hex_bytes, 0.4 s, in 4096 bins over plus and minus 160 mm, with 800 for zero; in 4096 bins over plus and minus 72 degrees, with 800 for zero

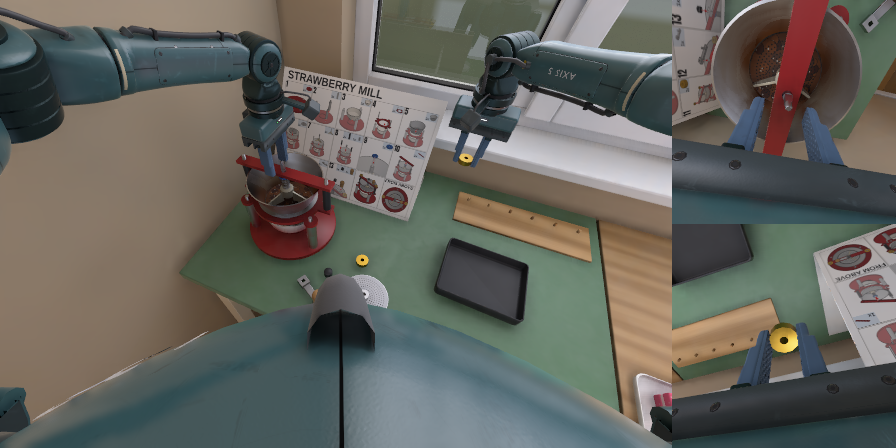R 283 419 500, 1 100 -1, -88 1 48, 27. L -126 414 479, -1 100 -1, -40 -1 -92, 43. Base. Head 1 53. Camera 621, 0 79 61, 100 0 0

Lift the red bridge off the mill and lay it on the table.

800800800800800800CF88067FD8858057FE8009C5800800800800800
